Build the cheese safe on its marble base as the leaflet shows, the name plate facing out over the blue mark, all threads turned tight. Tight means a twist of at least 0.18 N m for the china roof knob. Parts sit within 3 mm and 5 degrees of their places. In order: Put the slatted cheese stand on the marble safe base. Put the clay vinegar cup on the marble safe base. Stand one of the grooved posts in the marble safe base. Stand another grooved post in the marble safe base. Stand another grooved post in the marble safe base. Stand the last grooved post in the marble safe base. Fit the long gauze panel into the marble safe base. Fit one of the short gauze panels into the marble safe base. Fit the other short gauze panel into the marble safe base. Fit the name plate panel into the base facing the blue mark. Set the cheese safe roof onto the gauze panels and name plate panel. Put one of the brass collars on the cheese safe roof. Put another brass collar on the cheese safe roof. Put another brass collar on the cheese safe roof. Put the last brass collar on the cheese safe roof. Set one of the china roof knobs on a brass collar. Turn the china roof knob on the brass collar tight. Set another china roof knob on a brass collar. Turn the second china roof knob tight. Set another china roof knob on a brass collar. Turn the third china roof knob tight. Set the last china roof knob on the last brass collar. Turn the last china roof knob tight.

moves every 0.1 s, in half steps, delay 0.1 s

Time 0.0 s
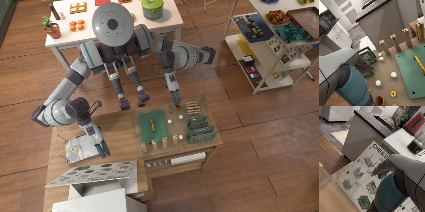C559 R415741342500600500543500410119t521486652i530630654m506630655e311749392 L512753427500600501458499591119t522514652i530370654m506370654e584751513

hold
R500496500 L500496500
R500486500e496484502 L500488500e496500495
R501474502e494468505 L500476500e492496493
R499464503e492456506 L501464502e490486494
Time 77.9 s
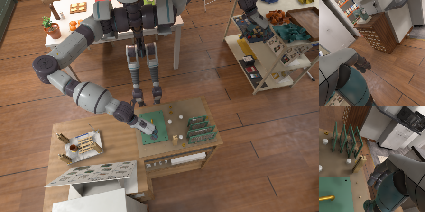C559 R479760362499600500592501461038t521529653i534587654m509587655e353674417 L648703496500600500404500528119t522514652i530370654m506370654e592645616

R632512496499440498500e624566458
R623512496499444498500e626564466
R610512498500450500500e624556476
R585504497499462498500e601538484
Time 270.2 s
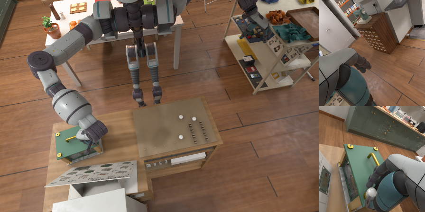C559 R391759350501600500408501540021t521536654i534577655m508578655e347669421 L648703496500600500404500528119t522514652i530370654m506370654e592645616

R501500502500408500500t500496500i500504500m500504500e455472531
R501500502500396500500t500493499i500507500m500509499
R501498502499394498500t500495499e429474555
R499500503499394498500t500498500m501504499
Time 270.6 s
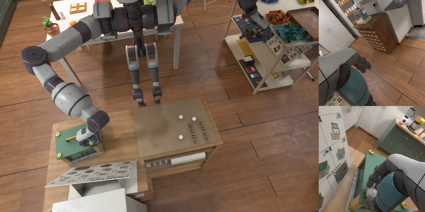C559 R391759350500600502402501482029t521532654i534581655m508582655e338665427 L648703496500600500404500528119t522514652i530370654m506370654e592645617

R499498503497394499500t500501500m501499500e415490572
R499504503499394498500
R500498500498396496500m500499500e417506580
R499500503498400496500
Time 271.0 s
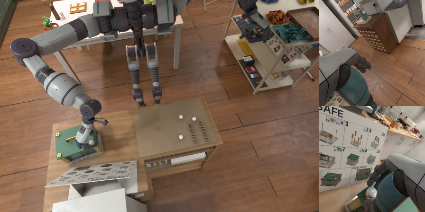C559 R391759350498600502443501418033t521531653i534585655m509585655e323663440 L648703496500600500404500528119t522514652i530370654m506370654e592645617

R499498503498406496500e441508566
R497498499498420496500
R499498498500432496500e477490531
R498502501500438496500e487488520
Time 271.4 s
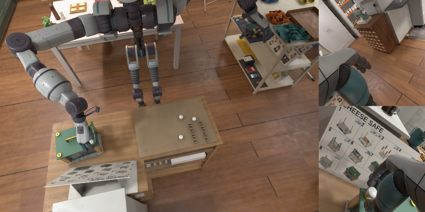C559 R391758351497600501507501400033t521531653i534585655m509585654e311664452 L647703496500600500404500528119t522514652i530370654m506370654e592645617

R499498498500442496500
R499498498500446496500
R498496496501450497500e492522506
R496500497501452497500e489544505
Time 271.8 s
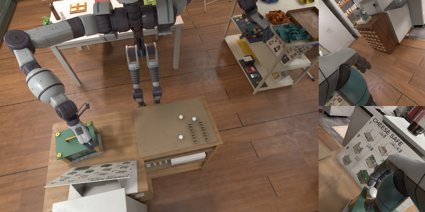C559 R391759351498600500548501413033t521531653i534585655m509585654e310662455 L648703496500600500404500528119t522514652i530370654m506370654e592645616

R499500498501452497500e490558503
R500502500501446497500e495566498
R499500498501442497500e504560489
R497500499502440499500
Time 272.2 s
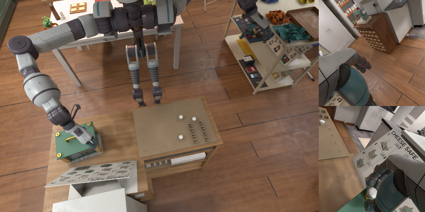C559 R391759351499600500577501436033t521531653i534585655m509585654e308673455 L647703496500600500404500528119t522514652i530370654m506370654e592645617

R500502500502434499500
R502500499502424499500
R502502499503416501500e551520440
R501500497503406501500
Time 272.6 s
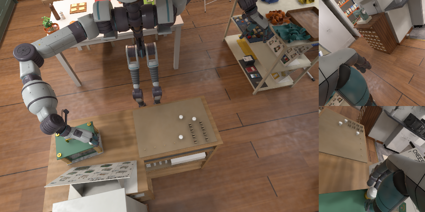C559 R390759351499600499598500481033t521531653i534585655m509585654e313681449 L647703496500600500404500528119t522514652i530370654m506370654e592645617

R503500496503398501500e582512418
R504500498503396501500
R504498498504404503500e589500426
R502500499504442503500
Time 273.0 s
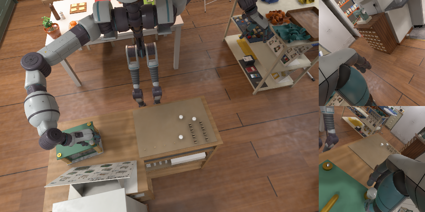C559 R390759350501600498586500551033t521531653i534585655m509585654e327684434 L647703496500600500404500528119t522514652i530370654m506370654e592645617

R502496499504480503500
R498500501
hold
Rt500502500i500497500m500498500
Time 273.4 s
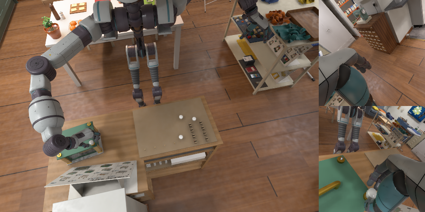C559 R391759350501600499570499571033t521531653i534585655m509585654e334684428 L648703496500600500404500528119t522514652i530370654m506370654e592645616

Rt500505500i500495500m500495500
R502498499501502502500i500495500
Rt500504500i500494500m500495500
R500498500500502500500t500499500i500494500m500495500
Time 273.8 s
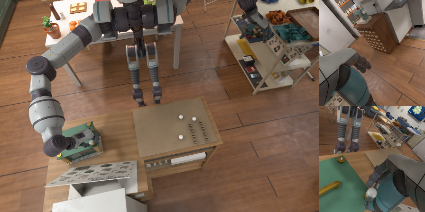C559 R391759350500600500571500571025t521535653i534581655m509581654e335684428 L648703496500600500404500528119t522514652i530370654m506370654e592645617

R500500500500506500500i500494500m500495500
R500500500500512500500i499494500m500495500
R500500500500526500500t500504499i499498499m500499499
R497500499500546500500t501510498i499496498m500497498e461496530
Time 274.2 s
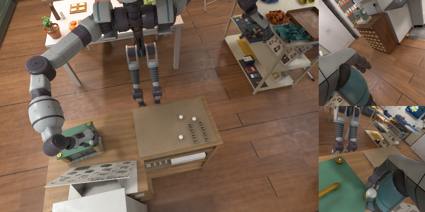C559 R391759350500600500574500567021t521534653i534575655m509577655e334684429 L648703496500600500404500528119t522514652i530370654m506370654e592645617

R497502499498572501500t501515496i499494497m499495497
R498500501497592499500t502514497e420490570
R498500501496602497500i498493498m499493498
R498500501496600497500e427482578
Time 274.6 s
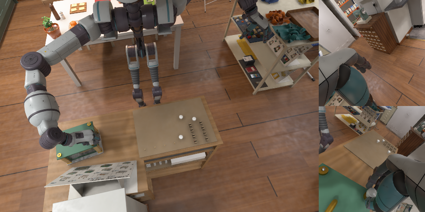C559 R391759350498600500597502525018t521537653i534575654m509577654e322683438 L648703496500600500404500528119t522514652i530370654m506370654e592645616

R498500501496590497500i498492498
R500500500496578497500m500493497
R500500500498570496500e467476543
R498500501499564498500
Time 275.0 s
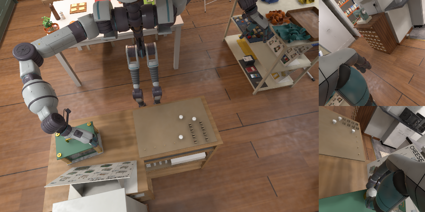C559 R391759350499600500592502460018t521537653i533575655m508576654e311679452 L648703496500600500404500528119t522514652i530370654m506370654e592645617

R498500501497558499500
R498502501498556501500
R499502503498556501500
R501502502498556501500e492512511
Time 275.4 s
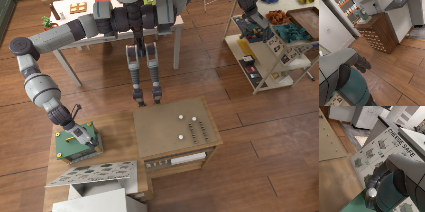C559 R391759350499600501566501425018t521537653i534575655m509576654e307674456 L648703496500600500404500528119t522514652i530370654m506370654e592645617

R500502500498556501500
R498502501498558501500
R498502501498564501500
R500502500499572503500
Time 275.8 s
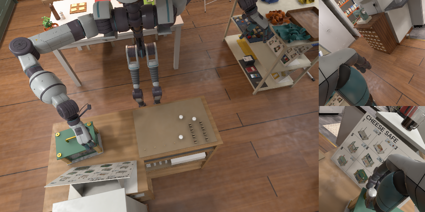C559 R391759350500600501530501404018t521537653i534575655m509576654e307676457 L647703496500600500404500528119t522514652i530370654m506370654e592645617

R500502500501578502500e528500462
R500502500501590502500
R501502502499598503500e556498433
R501502502500602504500
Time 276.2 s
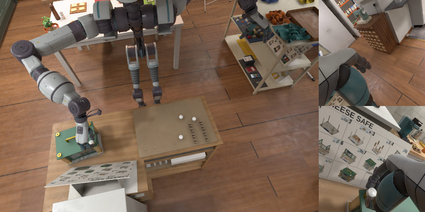C559 R391759350501600501472502404018t521537653i534575655m509576654e312677450 L648703496500600500404500528119t522514652i530370654m506370654e592645617

R501502502502604504500t500512497e579502420
R501502502502604504500
R500502500503602505500e583512429
R500502500504602505500e580512437
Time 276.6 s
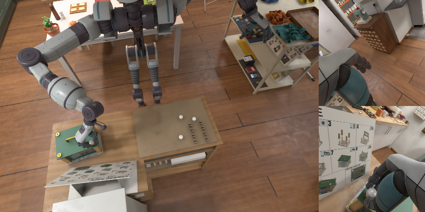C559 R391759350502600500414502449018t521537653i534575655m509576654e326678435 L648703496500600500404500528119t522514652i530370654m506370654e592645616

R503502501504604503500e584484439
R503502501504604503500e587452445
R503500501504590503500e576440459
R502500499503552501500e550462474
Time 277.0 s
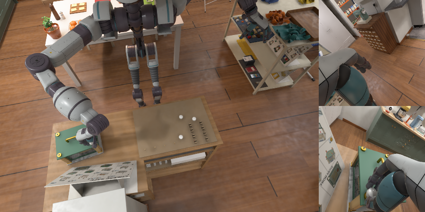C559 R391759350502600500402502522018t521537653i534575655m509576654e342674423 L647703496500600500404500528119t522514652i530370654m506370654e592645616

R502500499503518501500
R501500502
hold
Rt501508498i499495499m500496499
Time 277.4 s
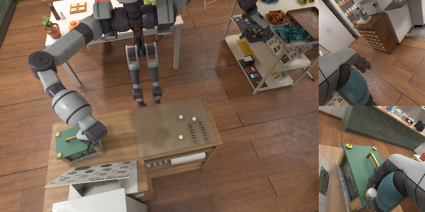C559 R391759350501600501410501544018t520537653i534575655m509576654e348669420 L647703496500600500404500528119t522514652i530370654m506370654e592645616

Rt500502500i500499500m500499500
R500500500500496500500t500499500i500501500m500501500
R500500500500488500500
R500502500500470500500t500499500i500501500m500501500
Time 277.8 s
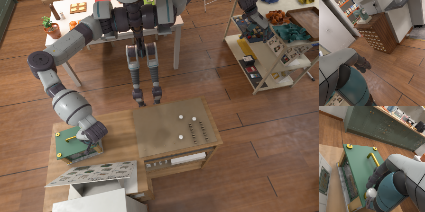C559 R391759350501600501409500542021t520536653i534576655m509578655e348669420 L648703496500600500404500528119t522514652i530370654m506370654e592645617

R500502500500436500500t500499500m500501500e473482518
R500500500500408500500t500496500i500503500m500504500
R501498502499396498500t500493500i500508500m500507500e439472543
R499500503499394498500t501495500m500507500
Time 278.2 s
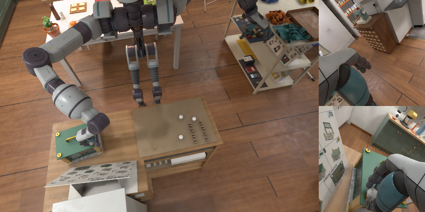C559 R391759350500600502400500492026t520533653i534578655m509581655e342666424 L648703496500600500404500528119t522514652i530370654m506370654e592645617

R499498503499394498500t501499500m500503500e421482562
R500498500497394499500t501502500
R500498500498394496500i500500499e415500577
R499502503498396496500e417504580
